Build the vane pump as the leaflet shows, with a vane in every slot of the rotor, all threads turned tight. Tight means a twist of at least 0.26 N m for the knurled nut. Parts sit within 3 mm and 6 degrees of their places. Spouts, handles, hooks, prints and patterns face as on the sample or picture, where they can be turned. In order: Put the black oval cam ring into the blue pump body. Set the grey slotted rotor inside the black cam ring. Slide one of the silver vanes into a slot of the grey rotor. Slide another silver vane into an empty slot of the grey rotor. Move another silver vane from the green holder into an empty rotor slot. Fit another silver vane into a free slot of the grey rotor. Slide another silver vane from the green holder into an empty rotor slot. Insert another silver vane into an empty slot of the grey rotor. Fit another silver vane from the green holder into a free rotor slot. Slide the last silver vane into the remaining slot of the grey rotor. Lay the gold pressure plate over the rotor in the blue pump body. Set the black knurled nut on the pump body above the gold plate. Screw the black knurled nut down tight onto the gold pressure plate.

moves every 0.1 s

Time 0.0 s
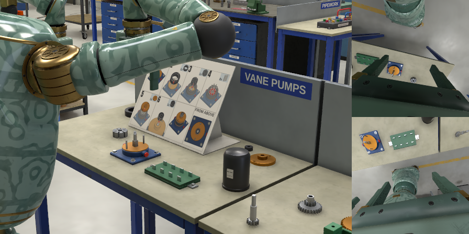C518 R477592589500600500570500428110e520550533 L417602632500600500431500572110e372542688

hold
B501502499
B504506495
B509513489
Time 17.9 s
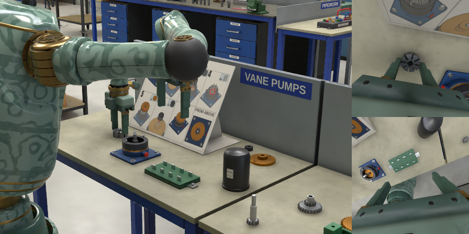C518 R498614604500600500552500414110e506563533 L452662698499600500563500422050e389607732

L499499500500500499490
hold
hold
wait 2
L501492498500502500500
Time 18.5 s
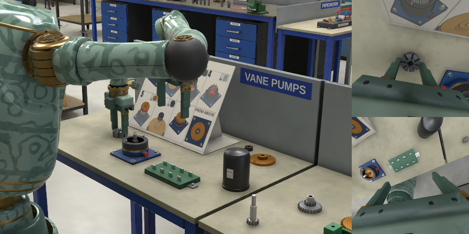C518 R498614604500600500552500414110e506563533 L452662698500600500563500422050e388607732

L502483494500504500500
L506474483500509500500
L509469472500514500500
L512467466500518500500
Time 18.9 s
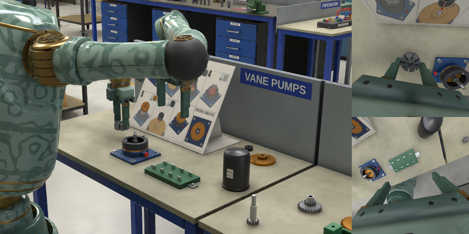C518 R498614604500600500552500414110e506563533 L455651690500600500549500413050e395603732

L513468463500519500500
L514471460500519500500
L515474458500519500500e541490481
L516480456500519500500
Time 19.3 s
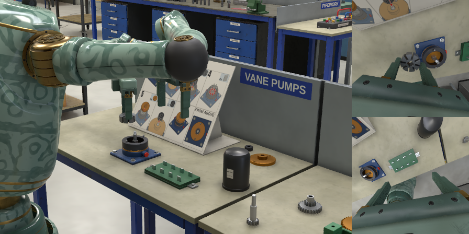C518 R498614604500600500552500414110e506563533 L462640672500600500522500402050e412597726

L516486455500519500500
L514492458500517500500
L512498464500514499500
L507506478499509499500
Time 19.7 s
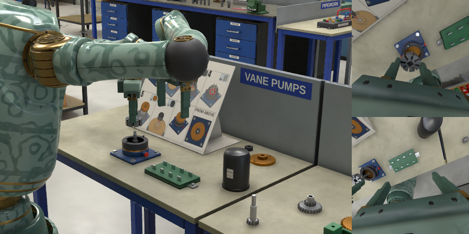C518 R498614604500600500552500414110e506563533 L468638656500600501498501400050e427596714

L502510492499505500500
L500507499
hold
hold
hold
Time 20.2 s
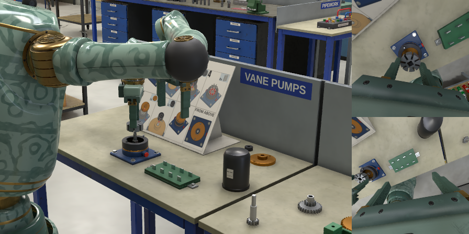C518 R498614604500600500552500414110e506563533 L469641655500600500496500400050e427599712

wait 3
L499499500
L499501501
L500503501
L500504500
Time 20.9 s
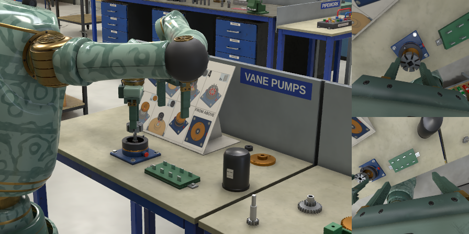C518 R498614604500600500552500414110e506563533 L469642655500600500496500400050e426600712

L500504499
L499504499
L499503500
L499503500
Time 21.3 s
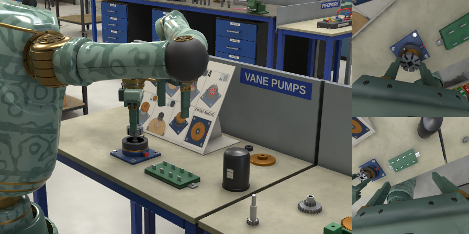C518 R498614604500600500552500414110e506563533 L469644655500600500496500400050e426602712

L500504500
L500504500
L499504500e497508497
L499504500e497508497
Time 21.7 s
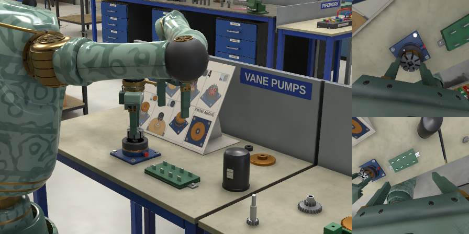C518 R498614604500600500552500414110e506563533 L469647655499600500496500400050e425604711

L500504500e498505498
L500503499
L499503499
L499504500
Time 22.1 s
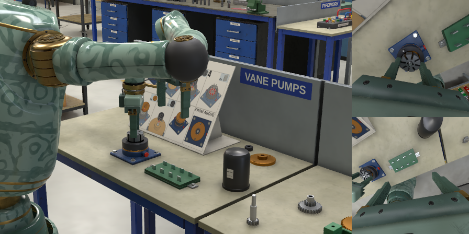C518 R498614604500600500552500414110e506563533 L469649655500600500496500400050e424607710

L500504500
L500503500
L499504500
L499504500
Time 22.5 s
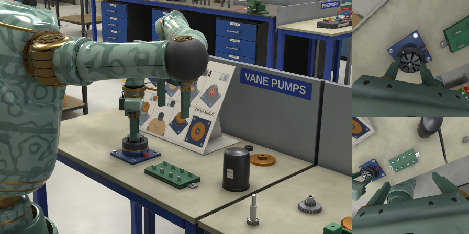C518 R498614604500600500552500414110e506563533 L469651655500600500496500400050e423608710

L500504500
L500504500
L500502500
L500500500
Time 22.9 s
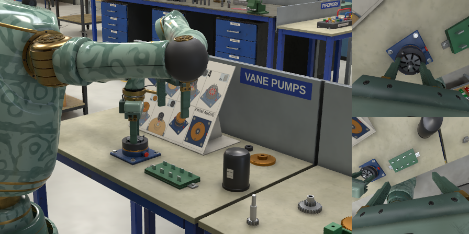C518 R498614604500600500552500414110e506563533 L469653655499600500496500400050e422610709

hold
hold
L500500500500500500510
L500500500500500499509
hold
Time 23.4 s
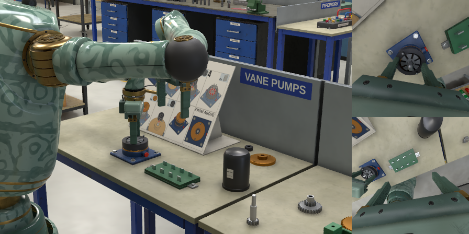C518 R498614604500600500552500414110e506563533 L469653655500600500496500400059e422610709

L499500500500500500500
R499502501500503500460 L499496500
R497508503500508500460 L499487500
R494516506500515500460 L496478505
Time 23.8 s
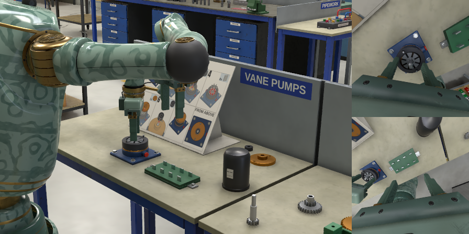C518 R498617605500600500544500410059e507564533 L469650655500600500496500400059e423608710

R491525509500523500460 L490471515
R489531512500529500460 L484473527
R488534513500531499500 L478480537
R487535513501533499500 L474488542e465492532
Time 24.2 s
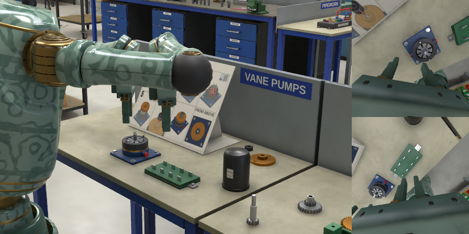C518 R493630610500600499503499400019e509572539 L461640668501600500496500400059e418599721

R487535514501534500500 L472492544e459497530
R488535513500534500500 L472494544
R488535513500533500500 L473496545
R488533513501532500500 L474497543
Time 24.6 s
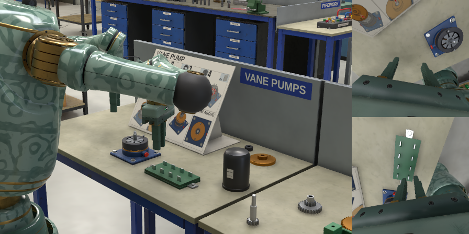C518 R487648617499600500449500414019e509587548 L448637689501600500496500400059e394597735

R488532512501530499500 L474497541
R491526510500525499500 L478497534
R494518507500518500500 L485498524
R496510503501510500500 L492499514
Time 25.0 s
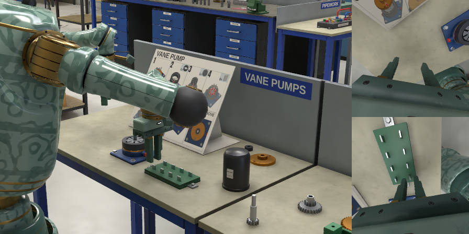C518 R485656620500600500427500431019e508594552 L441637700500600500496500400059e383595738

R498504501501504500500 L496499506500500500500
hold
hold
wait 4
R501503499
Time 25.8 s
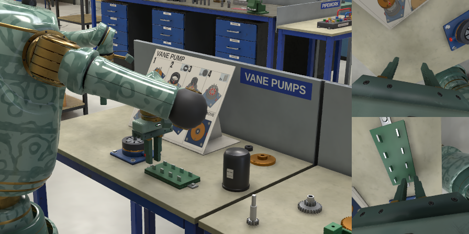C518 R484657620500600500426500432019e507595552 L441636701500600500496500400059e381594739

R501506499
R501508500
R500507500
R499504499
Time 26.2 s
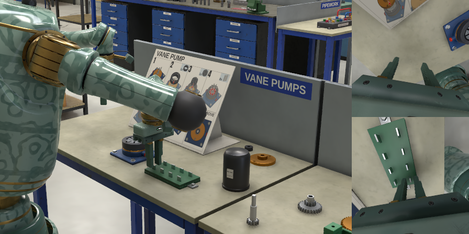C518 R485660620500600500426500432019e507597552 L441637701500600500496500400059e381594739

hold
hold
R500500500500500500481
hold
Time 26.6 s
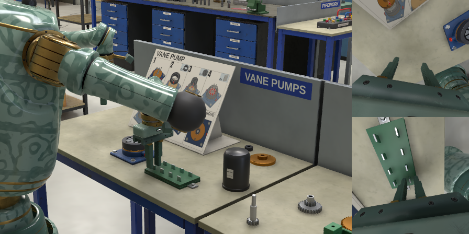C518 R485660620500600500426500432018e507597552 L441636701500600500496500400059e381594739

hold
hold
hold
hold
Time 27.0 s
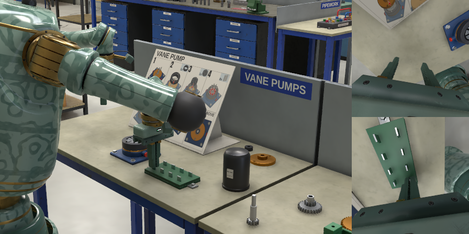C518 R485660620500600500426500432003e507597552 L441636701500600500496500400059e381594739

R499491500
R499481501
R499469503
R497461508
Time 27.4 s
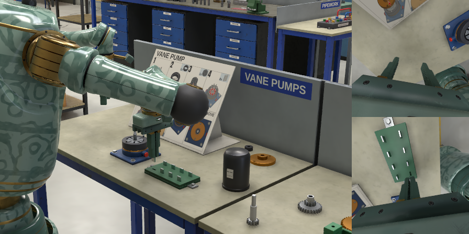C518 R485650621500600501426500432003e508593552 L441636701500600500496500400059e381594739

R492462520
R488469532
R485482541e500497548
R483495545e495504550
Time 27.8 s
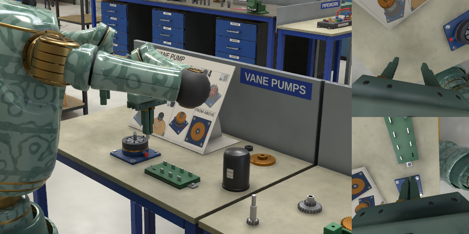C518 R479640636500600500426500432003e510588568 L441637701500600500496500400059e381594739

R483507542e491509546
R486514537
R491516525
R495514513
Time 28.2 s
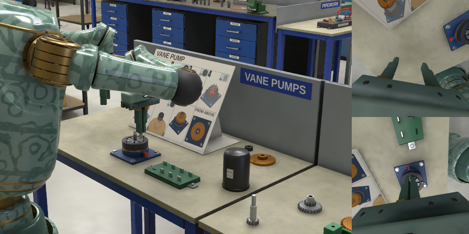C518 R474645649500600499426499432003e506591584 L441637701500600500496500400059e381594739

R498508505
hold
hold
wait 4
R499500500500501500500
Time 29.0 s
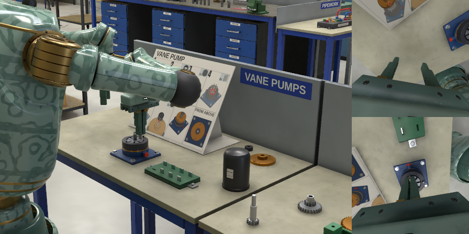C518 R474647650500600500426500432003e505593585 L441637701500600500496500400059e381594739

R498500501
R496500501500501500500
R496501502500502500500
R497502501
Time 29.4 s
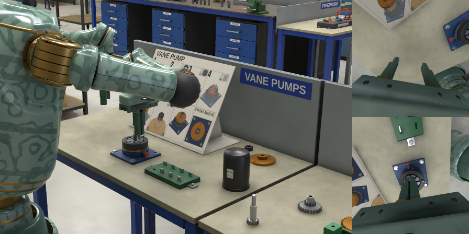C518 R473647651500600500425500434003e504593586 L441636701500600500496500400059e381594739

R499503500
R500504500
R500505500
R499505500
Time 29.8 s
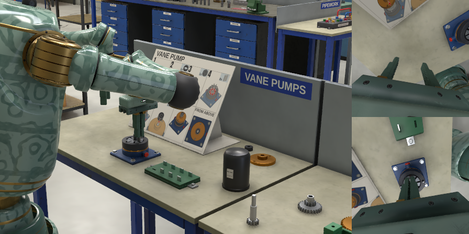C518 R472649651500600500425500434003e504595586 L441636701500600500496500400059e381594739

R499505500
R500505500
R500505499
R500505499
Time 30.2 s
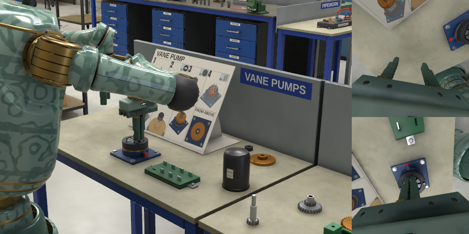C518 R472651651500600500425500434003e504596586 L441636701500600500496500400059e381594739

R500505500
R499503500
hold
hold
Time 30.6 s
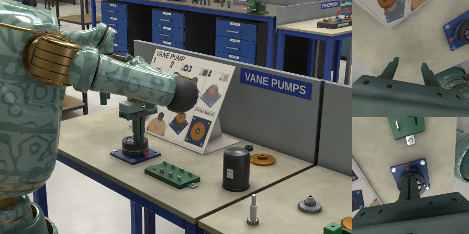C518 R472653651500600500425500434003e503597586 L441637701500600500496500400059e381594739

hold
hold
R500500500500500500511
hold
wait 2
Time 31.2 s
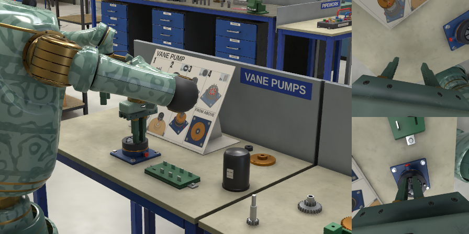C518 R472653651500600500425500434014e503597586 L441636701500600500496500400059e381594739

hold
R499494499
R500487499
R506483493
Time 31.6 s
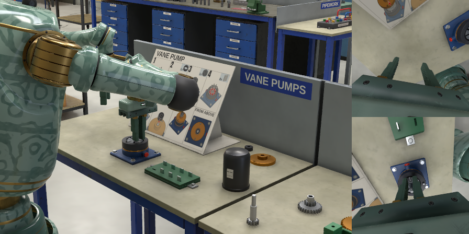C518 R472650651500600500425500434014e504595586 L441637701500600500496500400059e381595739

R514485483
R522494474500499500500
R527506468500499500506e507502461
R529515466500499500500
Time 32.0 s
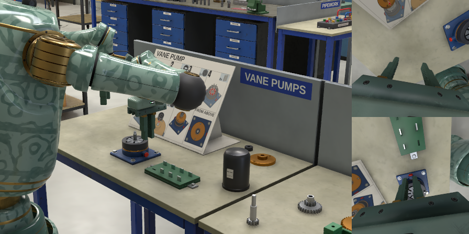C518 R481648641500600500425500434019e508593574 L441636701500600500496500400059e381594739

R529518466
R524518471499499500500
R518518478
R510517487500499499500
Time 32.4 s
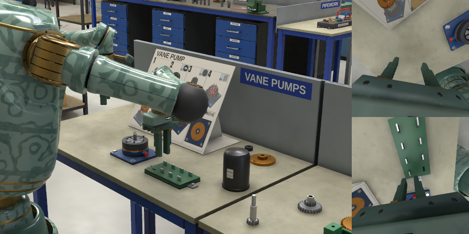C518 R492656629499600500426500433020e508595559 L441636701500600500496500400059e381594739

R504513495
R500508499
R499503500
hold
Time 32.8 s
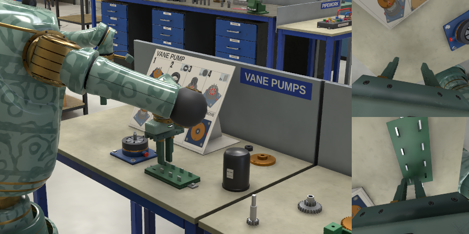C518 R493660627500600500427500432020e507596557 L441637701500600500496500400059e381594739

R500500500
hold
hold
R500499500500500500481
hold
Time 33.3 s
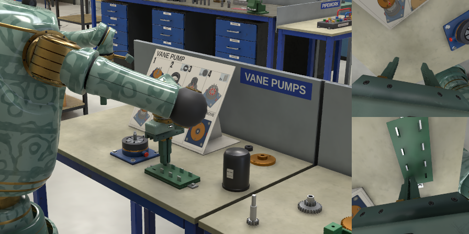C518 R493660628500600500427500432003e507596557 L441636701500600500496500400059e381594739

hold
hold
hold
R499493499500498500500
R499484499500496500500
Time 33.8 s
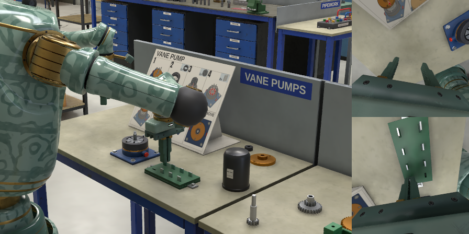C518 R493658627500600500428501431003e508596557 L441637701500600500496500400059e381594739

R498472503500490500500
R495462508500483500500
R487461517499478500500
R480466528499476500500
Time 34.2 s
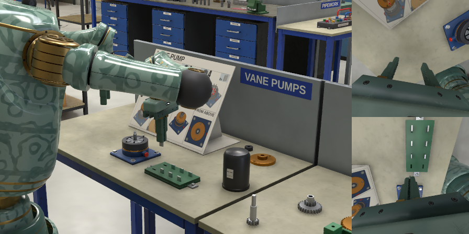C518 R489643633501600500449500414003e510586562 L441636701500600500496500400059e381594739

R474478537499475501500e499488545
R471491541500475501500
R472504540501476500500
R475515535501478500500
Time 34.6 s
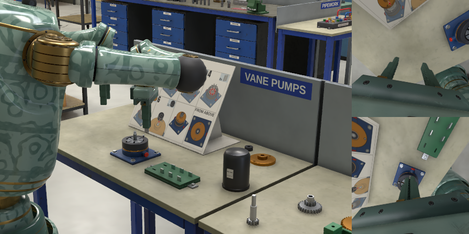C518 R477641650500600499483499401003e508583582 L441637701500600500496500400059e381594739

R483519524501484500500
R492518511501491500500
R498512502500496500500
R500505500
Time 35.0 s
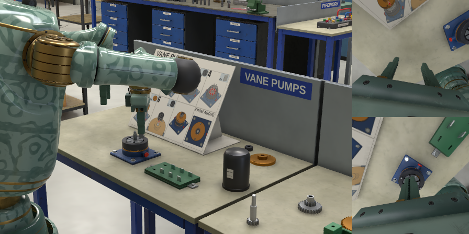C518 R474648654500600499496499400003e505586590 L441636701500600500496500400059e381594739

R500501500
hold
hold
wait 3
R499502500501502500500
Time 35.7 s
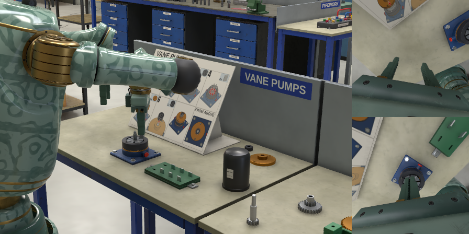C518 R474648654500600500495500400003e505586590 L441636701500600500496500400059e381594739

R499504500501503500500
R500504499
R500504499
R500504500
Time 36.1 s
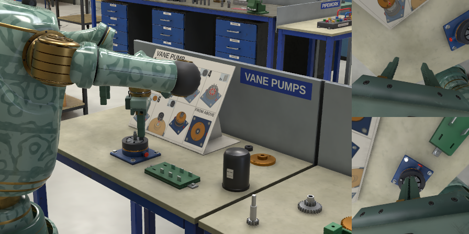C518 R474650654500600500493500400003e505588589 L441637701500600500496500400059e381594739

R500505500
R499504500
R499504500
R499504500
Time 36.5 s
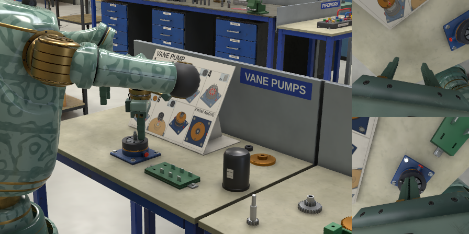C518 R474652654500600500493500400003e504589589 L441636701500600500496500400059e381594739

R500504499
hold
hold
R499500500
hold
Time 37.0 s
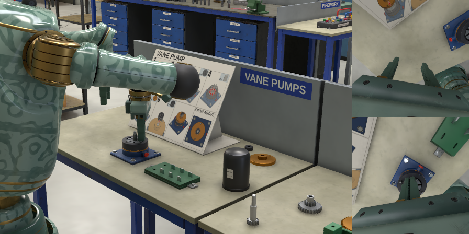C518 R474653654500600500493500400003e504589589 L441636701500600500496500400059e381594739

hold
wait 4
R500499500500500500511
hold
hold
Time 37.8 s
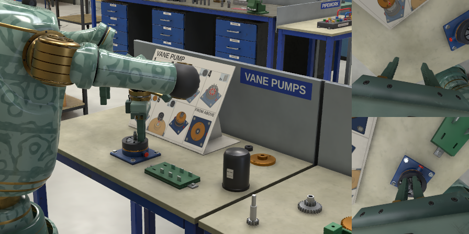C518 R474653654500600500493500400014e504589590 L441636701500600500496500400059e381594739

hold
hold
R499495499500501500500
R500487499500503500500
R503483492500508500500
